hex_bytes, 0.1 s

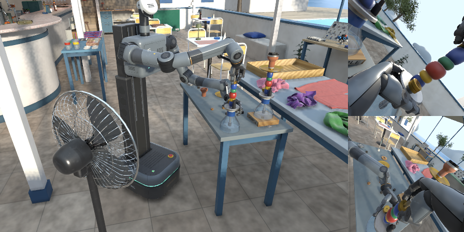R 350 470 1374, -6 100 5, 64 0 77, 29, tips 17 21 124, 25 67 125, 6 67 125, -13 41 66. L 348 649 1385, -51 9 -86, -86 -11 50, 80, tips 19 -1 126, 29 -105 124, 6 -88 125, -17 -97 121. Base. Camera 1492, -1 45 89, 100 1 0

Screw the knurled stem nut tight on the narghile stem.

7FA7FD7FE7E57FA9FFE488038787DA7F37C97F38007CA7E68008007E7800800800800800800536800800800800800800800800800800800800800800800
